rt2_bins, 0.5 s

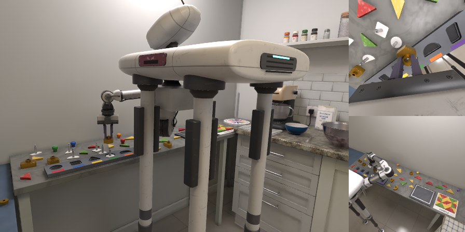R 616 95 976, 1 0 -100, -43 -90 -1, 20. Base. Camera -514 539 1320, 76 -62 -19, -63 -78 2

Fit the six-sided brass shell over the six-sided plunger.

0 91 139 127 128 128 130 255 128 128 128
